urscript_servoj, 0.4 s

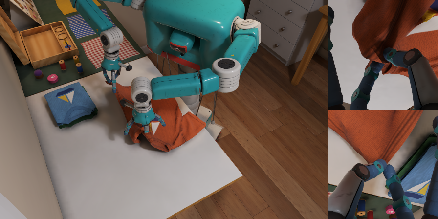R joints 112 56 -102 118 98 -69 121, 423 -179 118, 12 -8 -99, 74 -66 15, 0, tips 0 -4 124, 75 0 122, 0 8 128, -83 0 119. L joints 96 30 -81 64 -81 86 -79, 560 94 103, -1 0 -100, -67 -74 0, 2, tips 0 8 123, 75 0 122, 0 -7 123, -76 0 122. Torso joints 369. Base. Camera 1077 497 982, -55 -34 -76, -53 85 0
servoj([1.9547, 0.9817, -1.7865, 2.0511, 1.7176, -1.2124, 2.1116]) # right
rq_move(255) # right
set_thumb([0.000, -0.004, 0.124]) # right
set_index([0.075, 0.000, 0.122]) # right
set_middle([0.000, 0.008, 0.128]) # right
set_ring([-0.083, 0.000, 0.119]) # right
servoj([1.6703, 0.5255, -1.4213, 1.1225, -1.4152, 1.5010, -1.3807]) # left
rq_move(252) # left
set_thumb([0.000, 0.008, 0.123]) # left
set_index([0.075, 0.000, 0.122]) # left
set_middle([0.000, -0.007, 0.123]) # left
set_ring([-0.076, 0.000, 0.122]) # left
set_torso([0.369])
set_base([0.000, 0.000, 0.0000])

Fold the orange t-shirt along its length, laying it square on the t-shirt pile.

servoj([1.9508, 0.9820, -1.7881, 2.0481, 1.7102, -1.2093, 2.1095]) # right
set_thumb([0.000, 0.007, 0.119]) # right
set_index([0.076, 0.000, 0.122]) # right
set_middle([0.000, -0.012, 0.117]) # right
set_ring([-0.085, 0.000, 0.118]) # right
servoj([1.6665, 0.5234, -1.4197, 1.1186, -1.4169, 1.4934, -1.3843]) # left
rq_move(255) # left
set_thumb([0.000, 0.001, 0.119]) # left
set_index([0.076, 0.000, 0.122]) # left
set_middle([0.000, 0.003, 0.116]) # left
set_ring([-0.075, 0.000, 0.122]) # left
set_base([0.000, 0.000, -0.0003])
